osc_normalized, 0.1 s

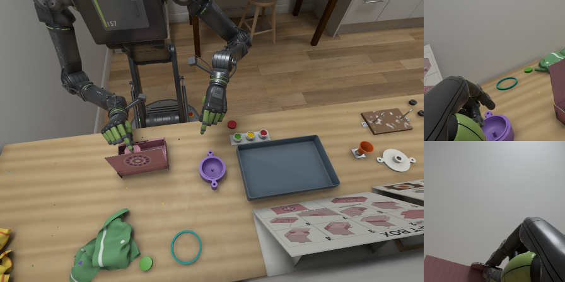R 544 -1 159, 88 35 -32, 39 -14 91, 0, tips 15 41 124, 17 52 126, 6 45 63, -10 43 56, -22 42 51. L 475 231 143, 34 -39 -85, -92 5 -39, 40, tips 15 -9 124, 14 -85 125, 6 -44 74, -10 -40 66, -21 -39 60. Base. Camera 903 205 749, -51 7 -86, 14 99 0

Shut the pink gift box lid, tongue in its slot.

[-0.006, 0.002, -0.013, -0.004, 0.005, 0.000, 1.00, -0.004, -0.032, 0.006, -0.004, 0.034, 0.010, 0.000, 0.000, 0.000, 0.000, 0.000, 0.000, 0.000, 0.000, 0.000, 0.000, 0.000, 0.000, 0.000, 0.000, 0.000, 0.17, 0.000, 0.000, 0.000, 0.000, 0.000, 0.000, 0.000, 0.000, 0.000, 0.000, 0.000, 0.000, 0.000, 0.000, 0.000, 0.000, 0.000, 0.000]
